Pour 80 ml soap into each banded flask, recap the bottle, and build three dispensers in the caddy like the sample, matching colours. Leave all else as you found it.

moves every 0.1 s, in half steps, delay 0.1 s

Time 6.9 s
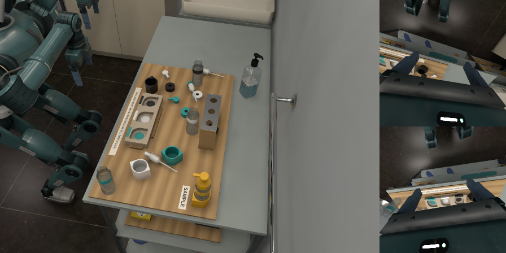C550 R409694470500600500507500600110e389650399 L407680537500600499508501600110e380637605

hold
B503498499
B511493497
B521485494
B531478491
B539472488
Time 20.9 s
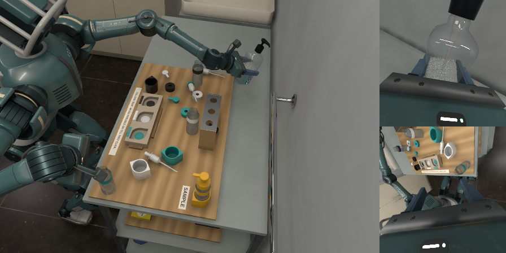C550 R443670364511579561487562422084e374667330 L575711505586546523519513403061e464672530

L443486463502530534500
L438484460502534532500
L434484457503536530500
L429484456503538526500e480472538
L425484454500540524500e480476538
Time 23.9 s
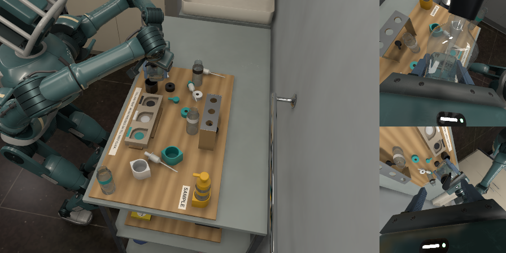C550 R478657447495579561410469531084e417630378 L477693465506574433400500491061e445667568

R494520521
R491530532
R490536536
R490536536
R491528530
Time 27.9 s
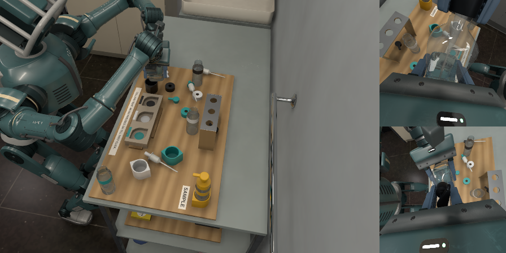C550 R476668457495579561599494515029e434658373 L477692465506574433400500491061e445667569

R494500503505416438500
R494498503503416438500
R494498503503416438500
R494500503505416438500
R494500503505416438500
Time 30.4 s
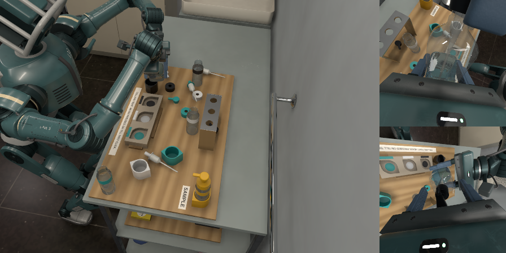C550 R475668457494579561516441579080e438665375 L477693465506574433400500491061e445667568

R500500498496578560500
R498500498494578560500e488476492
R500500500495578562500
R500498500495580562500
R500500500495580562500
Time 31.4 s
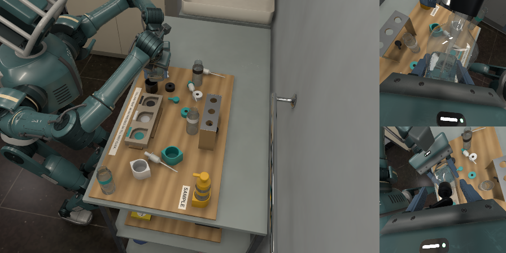C550 R475668457493579561589532469080e432654373 L477693465506574433400500491061e445667568

R500500500494578560500
R500500498494580560500
R500500500495580562500
R498500500497578562500
R498498500496578560500e484472501
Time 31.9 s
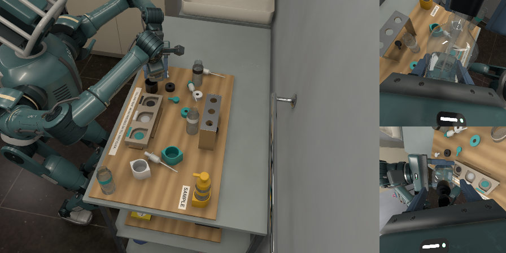C550 R475668457493579561518562423080e429648373 L477693465506574433400500491061e445667568

R500498498495570554500
R500500500495556543500
R500502500497534527500
R500500500500514510500
R500498500500504502500
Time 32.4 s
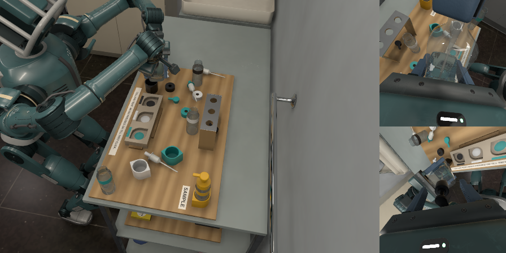C550 R475668457494579562465556425080e426644373 L477693465506574433400500491061e445667568

R500500500500500500460
R500500500500498500460
R498500500500500500460
R498500500500500500460
R500500500500500500460
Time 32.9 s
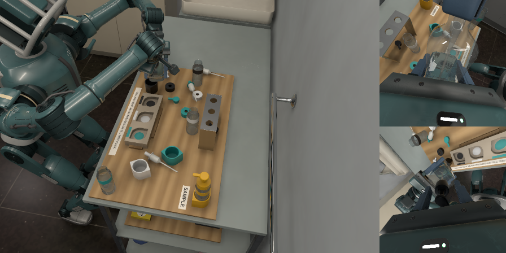C550 R475668457494579562465556425047e426644373 L477693465506574433400500491061e445667568

R500500500500500500460
R500500500500500500462
hold
hold
hold
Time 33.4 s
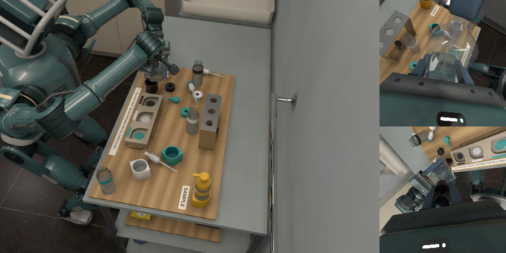C550 R475668457494578562464556425029e426644373 L477693465506574433400500491061e445667568

R500500500501480484500
R500500500502458467500
R500500500504440455500
R500500500504428444500
R498498502506424440500
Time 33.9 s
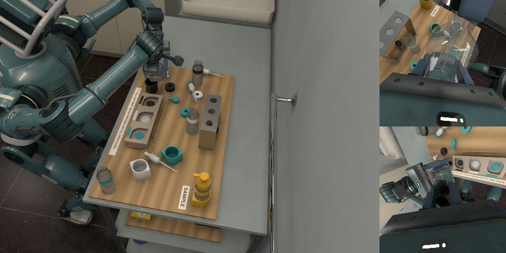C550 R475668457493579561516561422029e429648373 L477692465506574433400500491061e445667569

R498498502505420438500e510518498
R498498502507420438500
R499498504508420440500
R499498504508420440500
R497498505508420440500
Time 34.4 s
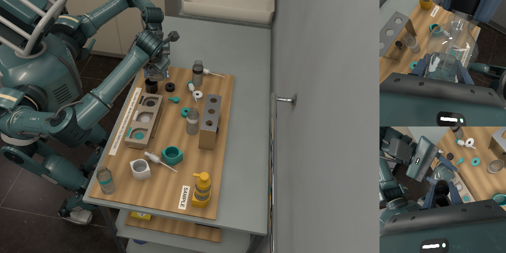C550 R476668456494580560589531467029e432653373 L477692465506574433400500491061e445667569

R497496505510420439500
R497496505510418439500
R495496507508418440500
R495496507508418440500e506518501
R493498507508418442500
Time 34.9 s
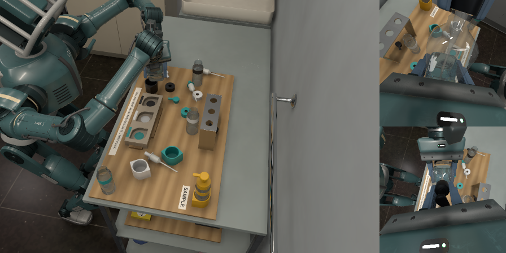C550 R476668456495580560589477538029e435659373 L477692465506574433400501492061e444667569

R493498505508418442500
R493498505508418442500
R493498505508418440500
R493498505506418442500
R493498505506418442500
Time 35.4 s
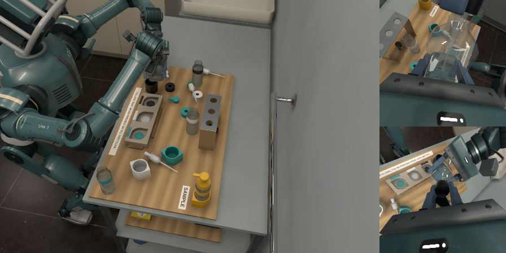C550 R476668456496580560518441579029e437664375 L476692465506574433400502493061e445667569

R491498506506418440500
R490498504506420442500
R492498503506430452500
R494500501504446463500
R494498499502470479500 L507500503
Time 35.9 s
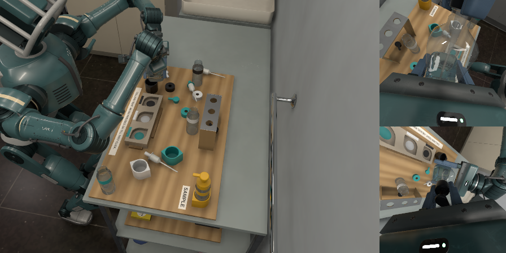C550 R476667457496579561441448562029e439669377 L476693465506574433400501493061e445667569

R493494497 L505502505
R494488491 L506508509
R495480485 L505516515
R498468478 L503522520
R499462474 L500526522
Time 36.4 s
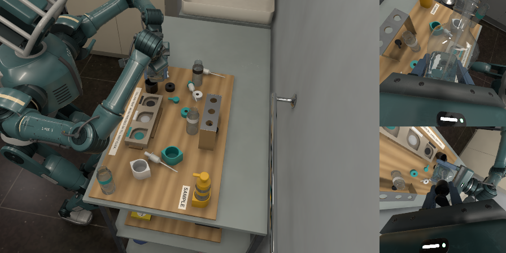C550 R476663454495579562437450559029e439667377 L477696467506574433400500491061e443669571

R501462471 L498528525
R503462469 L498528525
R503462471 L498528523
R501462471 L498528523
R501464471 L498528523e483510517
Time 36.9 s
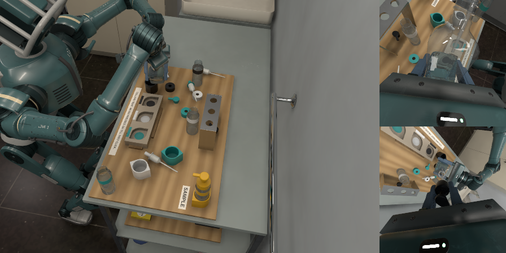C550 R476653446495579562437450559029e437661377 L476704474506574433400500491061e439674576

R503464471 L497526519502502500500e484504515
R500466467 L491522508504506499500
R495474460499504504500 L482520491508512499500
R481496438498516513500e480502455 L470516467514520498500
R465518419499524518500e468524420 L460510444520528497500
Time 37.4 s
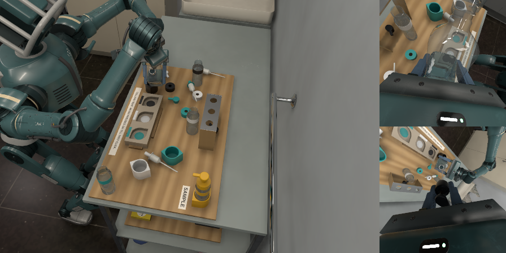C550 R475646435495579561442448562029e434657373 L472710473501578437400501500061e441673575

R457530406500528522500 L456506433522530496500
R455532406498528523500 L456508435522530496500
R456530410498528523500 L457508439522532496500
R458530410498528523500e441522427 L457506439522532496500
R457530408498528523500e431514431 L462504444518528497500
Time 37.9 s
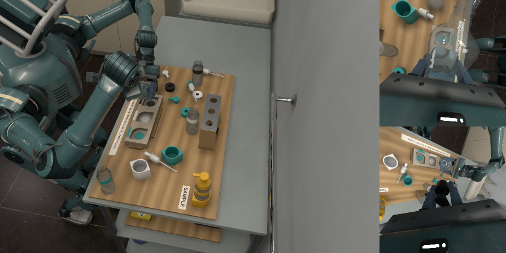C550 R463655410495579562472440575029e421666351 L461713455488589456404501529061e455666553

R455528406498528523500e430516439 L467504453516522497500
R456528408498528523500e436522448 L476502468512516498500
R458530410498528523500e439522456 L486500480506510499500
R458530410498528523500e432518459 L494498491
R457530408498528523500e422502463
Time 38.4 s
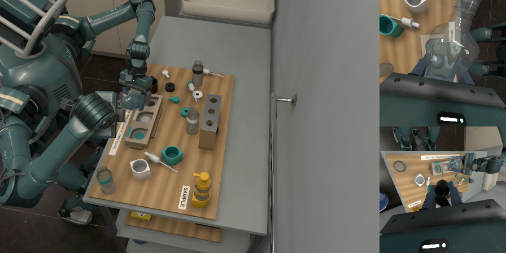C550 R452663385495579562507439579029e402671336 L455714447484593466409499542061e460663540

R458528412498526523500e418488470
R461526415498526521500e417478478
R467522429497522517500e429480486 L500500502502500500500
R475518448498516513500e452478494
R487512470497508509500e471486499
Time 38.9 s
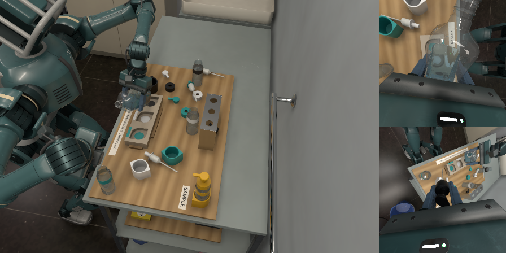C550 R442669365495579562534443575029e382667331 L455714447484593466409499542061e460662540

hold
hold
R500500502500500500500
hold
B500498500
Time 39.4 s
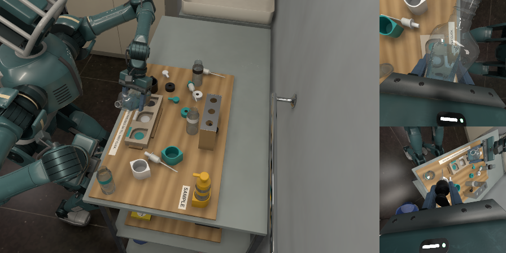C550 R441670363494579561535444575029e381666331 L455714447484593466409499542061e460662540

B500493500
B500487500
B500481500
B500476500
B501472499
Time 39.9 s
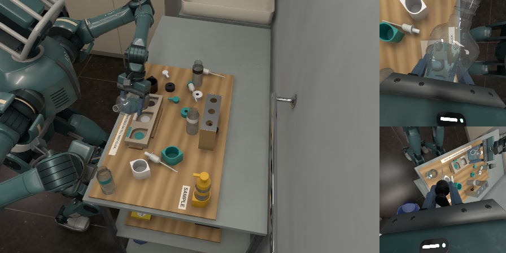C550 R440670356494579561535444575029e379666323 L454714439484593466409499542061e458662532

B501469499
B501466500
B501465500
B501464500
B500465499
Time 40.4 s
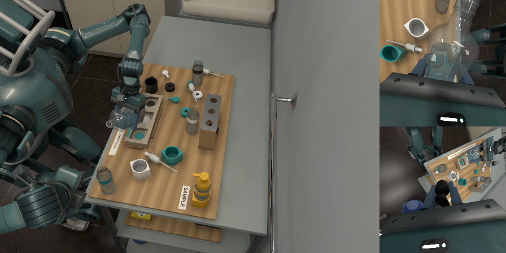C550 R437670338495579561535444575029e377666305 L451714421484593466409499542061e456662514

B500467499
B501470500
B501473500
B501477500
B500482500
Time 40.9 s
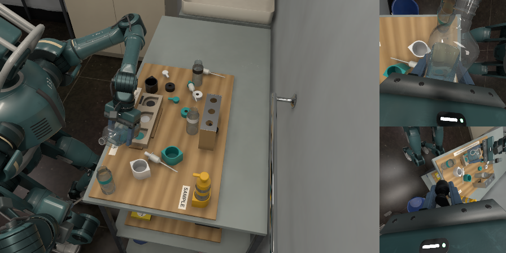C550 R435670322495579561536444575029e374666289 L449714405483593466409499542061e453662498

B500488500
hold
hold
hold
hold
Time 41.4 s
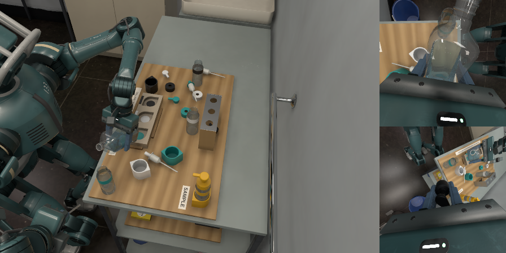C550 R434670319495579561536444575029e373666286 L448714402484593466409499542061e453662495

hold
L503504504507500495500
L505512505515500491500
L507520505524500488500
L509528506530500485500
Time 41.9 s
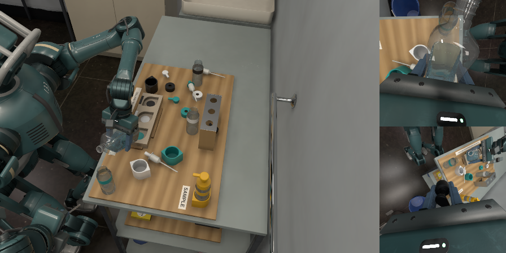C550 R434670319495579561536444575029e373666286 L449716403489596476409500542061e453660491

L509530506534500484500
L509526506534500484500
L507516505528500487500
L505504503522500488500
L503494504519500491500
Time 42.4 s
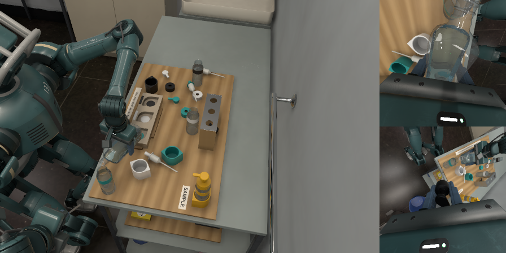C550 R434670319495579561536444575029e373666286 L451722405502600503409500542061e453654476

L501486504517500493500
L500486502513500494500
L500490502508500497500
L500492502504500497500
L500494502504500497500
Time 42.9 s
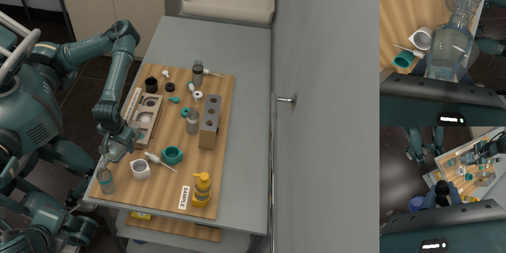C550 R434670319495579561536444575029e373666286 L452720405506599513409500542061e452651471

L500494500504500499500
L500494500504500499500
hold
L500496500502500498500
L500496500502500500500
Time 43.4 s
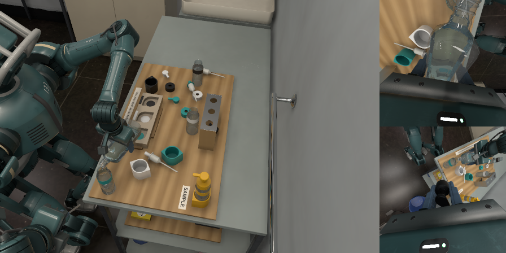C550 R434670319495579561536444575029e373666286 L452719405508598516409500542061e451650470

L500496500502500500500
L500498500502500500500
L500498500
L500496500502500500500
hold
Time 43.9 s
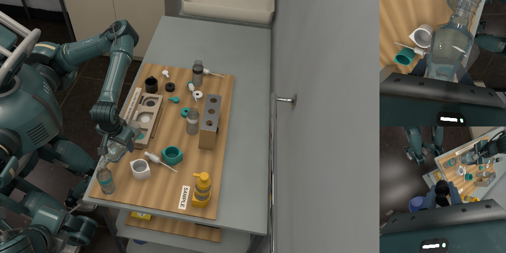C550 R434670319495579561536444575029e373666286 L452718406508598518409500542061e451650469

L500496500502500498500
hold
hold
L498496500502500500500
hold
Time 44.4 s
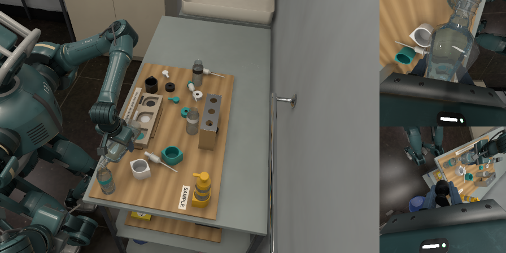C550 R434670319495579561536444575029e373666286 L452718406509598519409500542061e451649468

L500496500502500500500
hold
hold
L500496500502500500500
hold
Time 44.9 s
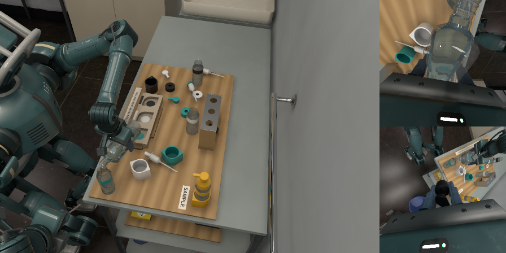C550 R434670319495579561536444575029e373666286 L452718406509597520409500542061e450649467

L500496500502500498500
hold
L500498500502500500500
L500498500
L500496500502500500500
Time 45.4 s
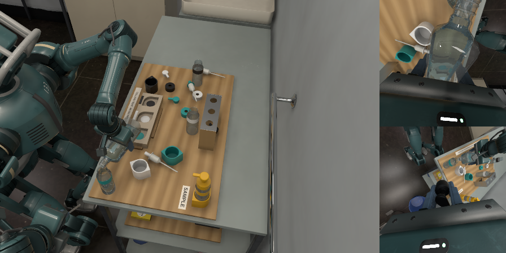C550 R434670319495579561536444575029e373666286 L452717406510597522409500542061e450649467

hold
L498500498498500500500
L498506498494500503500
L500510500491500504500
L500510500487500504500
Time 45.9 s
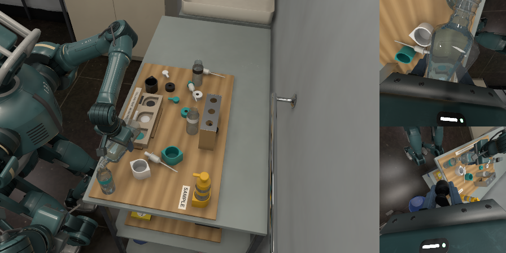C550 R434670319495579561536444575029e373666286 L452718406509598519409500542061e451650468

L499514496483500507500
L499518496481500509500e508514531
L497516496483500509500e507516529
L497512496487500506500e506516523
Le504510511
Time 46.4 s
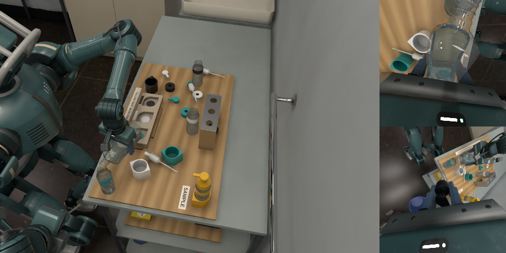C550 R434670319495579561536444575029e373666286 L451723405502600504409500542061e453654476

L500500500498500500500
L500498500
hold
hold
hold
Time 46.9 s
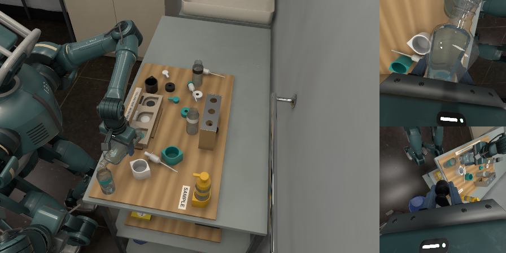C550 R434670319495579561536444575029e373666286 L451723405502600503409500542061e453655476

hold
hold
hold
hold
hold
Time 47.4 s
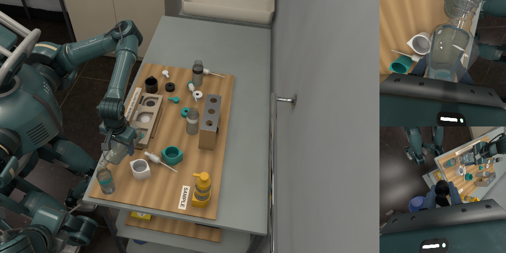C550 R434670319495579561536444575029e373666286 L451723405502600503409500542061e453655476

hold
hold
hold
hold
hold
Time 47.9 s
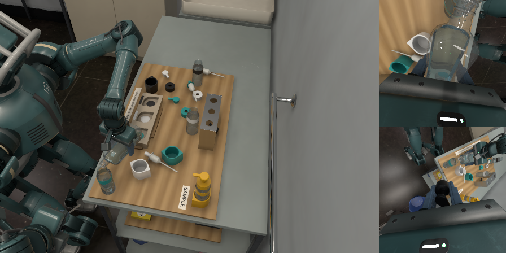C550 R434670319495579561536444575029e373666286 L451723405502600503409500542061e453654476

hold
hold
hold
hold
L500490502508500497500
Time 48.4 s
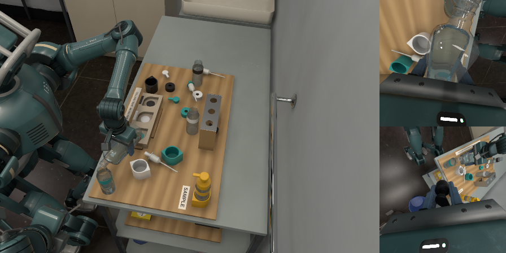C550 R434670319495579561536444575029e373666286 L451723405502600503409500542061e453654476

L503484504515500493500
L503480504519500491500
L501478504519500491500
L501482504515500493500
L500490502509500496500
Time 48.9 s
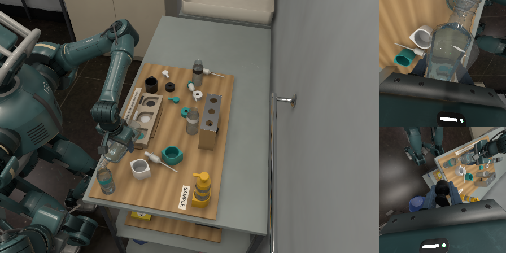C550 R434670319495579561536444575029e373666286 L452718406508598517409500542061e451650469

L500492502506500497500
L500492500506500497500
hold
L500496500504500499500
L500496500504500499500
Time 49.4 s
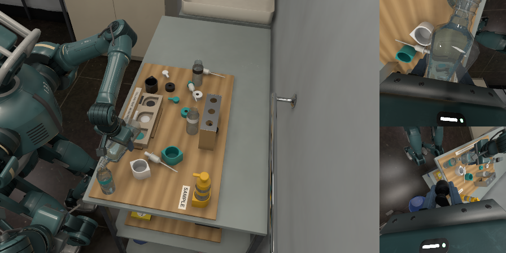C550 R434670319495579561536444575029e373666286 L452717406510597522409500542061e450648466

L500494500
L500496500502500498500
L500496500502500498500
hold
L500498500502500500500
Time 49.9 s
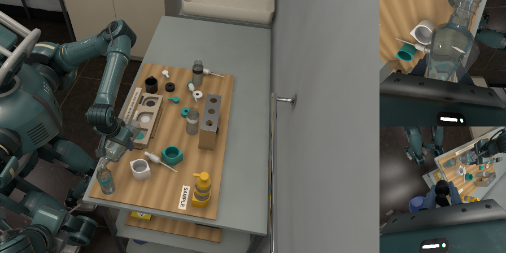C550 R434670319495579561536444575029e373666286 L452716406512596524409500542061e450648465

L498500500500500500500
L498502500496500503500
L500506500491500504500
L500510498487500506500
L499516496485500509500
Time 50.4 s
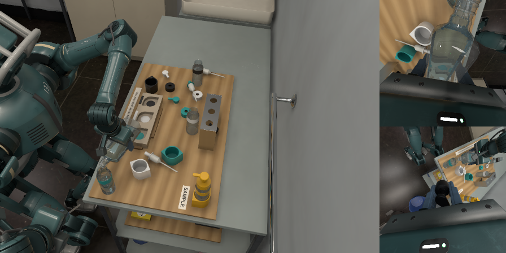C550 R434670319495579561536444575029e373666286 L452718406509598519409500542061e451649468

L499518496481500509500
L499518496483500507500
L498514498485500507500
L497510496487500506500e504510524
L499510494483500507500e505514528
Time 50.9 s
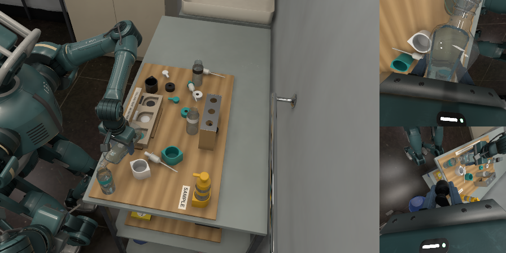C550 R434670319495579561536444575029e373666286 L451722405502600504409500542061e453654476

L497512492477500510500e507524539
L497514492470500513500e509536551
L496512491466500516500e506540558
L496504489466500516500
L499490492470498513500
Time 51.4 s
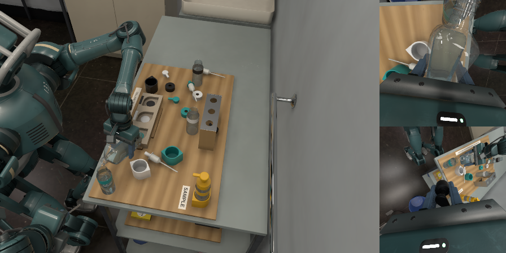C550 R434670319495579561536444575029e373666286 L450726402489597477409500542061e455663489

L504476501477496510500
L515454516488494502500
L527434528497490496500
L533428537501488494500
L536434540501488494500
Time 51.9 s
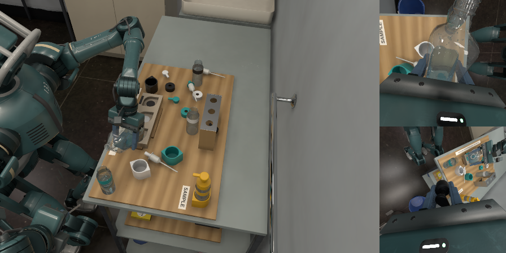C550 R434670319495579561536444575029e373666286 L455713407490593466407503535061e451662500

L541446546501486494500
L548460550501484494500e476484539
L553474556501484492500e477492541
L558484561501484492500e477502545
L560494564499482492500e477508543
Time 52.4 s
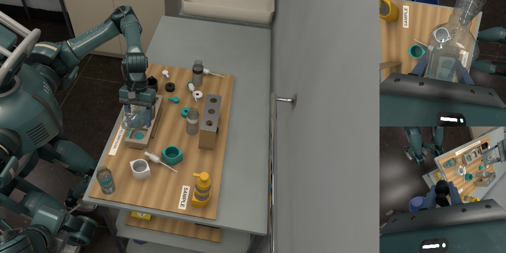C550 R434670319495579561536444575029e373666286 L469703421501594465403510522061e445660511

L562498564498480490500
L560498564500482490500
L561498566500482490500
L563498568499482492500
L563498568499480492500
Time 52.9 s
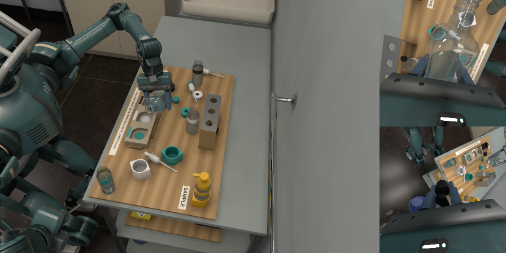C550 R434670319495579561536444575029e373666286 L485703439515592465402518505061e439664522

L561498566498480490500
L560500564498482490500
L558506563499482492500e485510519
L556514561499482492500e487510517
L550526554499484492500e487512517
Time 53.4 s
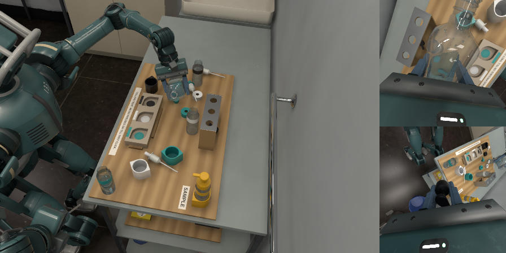C550 R434670319495579561536444575029e373666286 L501705457528590467404525487061e435668528

L545540549499486492500
L540554542499486492500
L535562538499486492500
L530560533497488494500
L525552526497492496500
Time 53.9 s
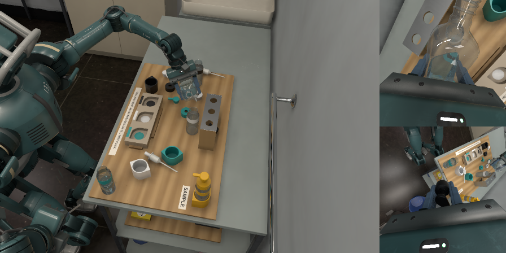C550 R434670319495579561536444575029e373666286 L512719468538587469408531475061e432674531

L517538517499494496500
L510522510
L503508506
hold
hold
